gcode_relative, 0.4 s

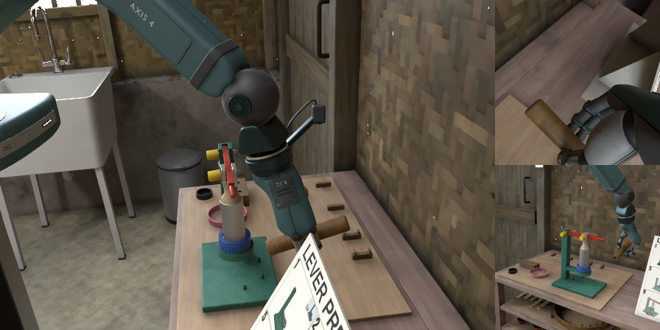R 691 -119 180, 9 54 -84, 29 -82 -50, 20, tips 15 30 124, 24 64 125, 6 64 125. Base. Camera 721 -727 584, -16 89 -42, 99 15 -7

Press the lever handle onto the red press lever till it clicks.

G91 G1 X-19.7 Y-20.2 Z10.6 A3.6 B3.3 C-14.9 S4.6
